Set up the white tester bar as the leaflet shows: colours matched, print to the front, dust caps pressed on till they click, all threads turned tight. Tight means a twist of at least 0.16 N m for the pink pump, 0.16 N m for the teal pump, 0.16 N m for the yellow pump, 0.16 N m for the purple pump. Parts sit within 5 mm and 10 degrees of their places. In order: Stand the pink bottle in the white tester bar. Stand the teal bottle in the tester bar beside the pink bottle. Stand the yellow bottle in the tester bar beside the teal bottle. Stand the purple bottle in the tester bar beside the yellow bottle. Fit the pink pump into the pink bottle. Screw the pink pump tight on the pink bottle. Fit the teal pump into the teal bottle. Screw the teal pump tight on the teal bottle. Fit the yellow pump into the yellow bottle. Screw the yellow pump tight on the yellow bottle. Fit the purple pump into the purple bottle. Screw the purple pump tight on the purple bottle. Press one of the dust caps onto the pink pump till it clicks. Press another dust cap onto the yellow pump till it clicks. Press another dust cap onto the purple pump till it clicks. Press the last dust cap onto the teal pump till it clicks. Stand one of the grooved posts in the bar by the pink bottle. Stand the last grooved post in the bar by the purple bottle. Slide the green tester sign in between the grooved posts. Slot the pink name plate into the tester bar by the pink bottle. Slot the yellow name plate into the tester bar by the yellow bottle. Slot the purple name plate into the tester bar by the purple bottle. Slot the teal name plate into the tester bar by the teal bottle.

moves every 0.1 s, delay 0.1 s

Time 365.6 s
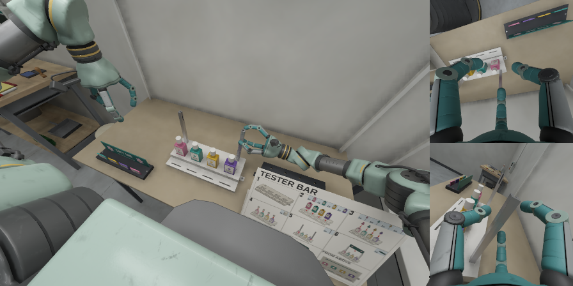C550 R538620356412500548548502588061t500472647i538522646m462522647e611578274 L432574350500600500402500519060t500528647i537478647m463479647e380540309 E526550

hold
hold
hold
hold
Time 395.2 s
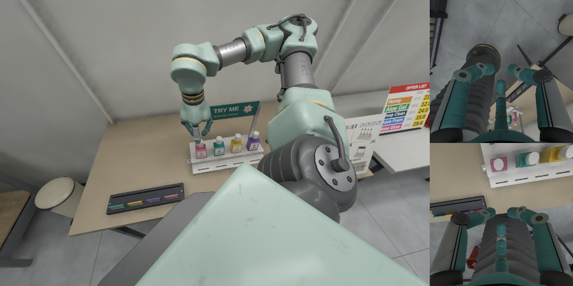C552 R485601337500600501592500461024t500480646i517510647m483510647e552536363 L367573194501600500404501527026t500521647i518490646m482489646e393541134 E451552

R475522473499452501500e454500504
R475523473500452501500
R475523473500452501500
R474523473500452501500
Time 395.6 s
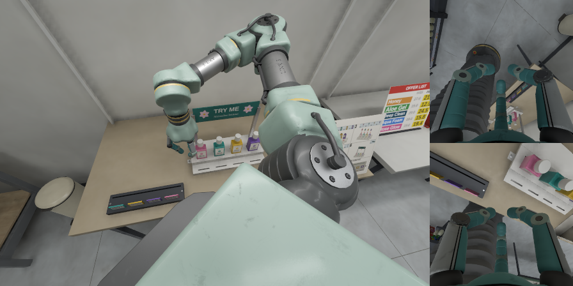C552 R475610327500600501598499522024t500480646i517510647m483510647e535536365 L368574194500600500404501527026t500521647i518490646m482489646e393541134 E451552

R474523472499452500500
R473524472500452500500
R473525472500453501500
R473526472499455501500
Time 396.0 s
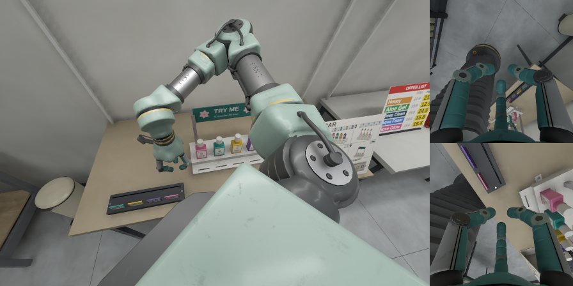C552 R465620317501600501566499575024t500480646i517510647m483510647e515538363 L368574194501600500404501527026t500521647i518490646m482489646e393541134 E451552

R477527476499460501500e456510486
R482528480500465500500
R489532487500469501500
R494536491500471501500
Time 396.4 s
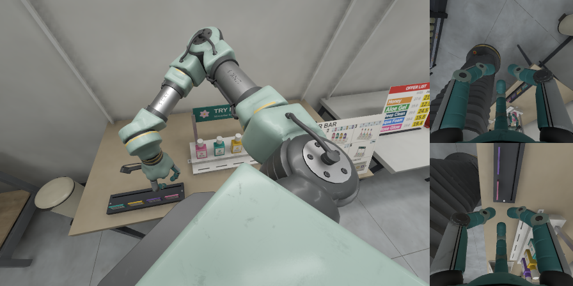C552 R457630308501600500521499598024t500480646i517510647m483510647e498541358 L368573194501600500404501527026t500521647i518490646m482489646e393541134 E451552

R498543496499471501500
R500546499500473500500
R501540500500481500500
R501529500
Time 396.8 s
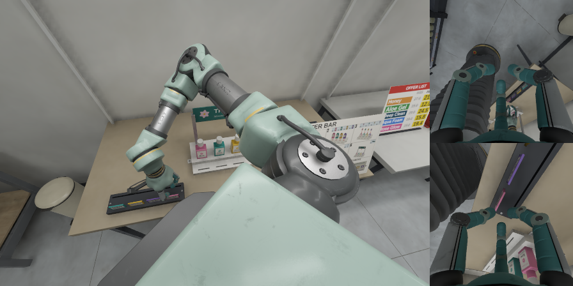C552 R455646306500600500485500599024t500480646i517510647m483510647e491550355 L368573194501600500404501527026t500521647i518490646m482489646e393541134 E451552

R501515500
R502505500500500501500
hold
hold
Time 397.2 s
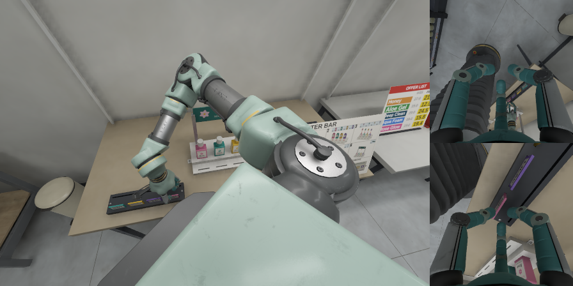C552 R455652306500600500481500598024t500480646i517510647m483510647e489555354 L368573194501600500404501527026t500521647i518490646m482489646e393541134 E451552

hold
R502505500
R502512500
R502520500
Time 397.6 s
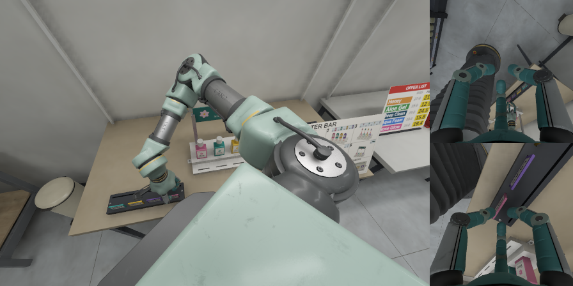C552 R455653306500600500481500598024t500480646i517510647m483510647e489555355 L368573194501600500404501527026t500521647i518490646m482489646e393541134 E451552

R502522500
R502519500499500500500
R502512500
R501506500
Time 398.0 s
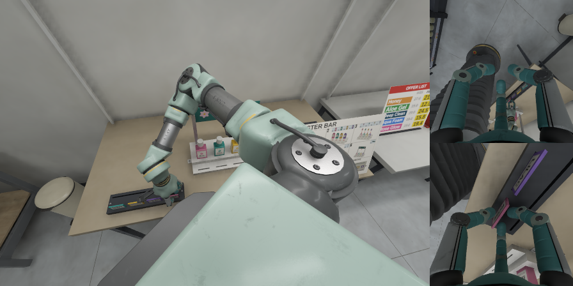C552 R455661306500600499481501598024t500480646i517510647m483510647e489562354 L368573194501600500404501527026t500521647i518490646m482489646e393541134 E451552

hold
hold
hold
Rt500504500i496498500m504498500
Rt500505500i496497500
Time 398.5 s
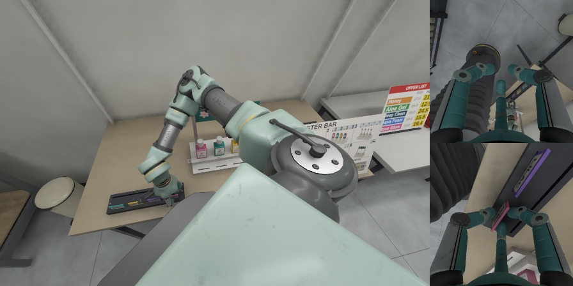C552 R455662306500600499481501598024t500480646i517510647m483510647e489563354 L368573194501600500404501527026t500521647i518490646m482489646e393541134 E451552

Rt500505500i496497500m504497500
Rt500505500i495497500m505497500
Rt500505500i495497500
Rt500505500i495497500m505497500
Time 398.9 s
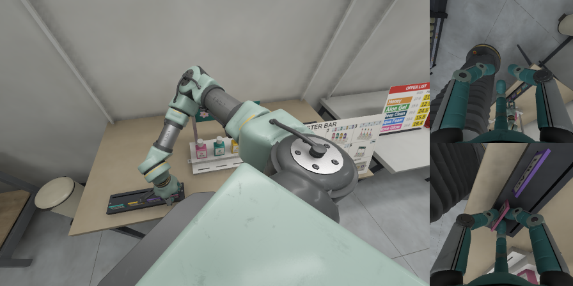C552 R455662306500600499481501598011t500487647i512507647m488507647e489563354 L368573194501600500404501527026t500521647i518490646m482489646e393541134 E451552

Rt500501500i495497500m505497500
Rt500499499i500500499m505497499
Rt500502499i498498499
Rt500511495i489493493m509494493
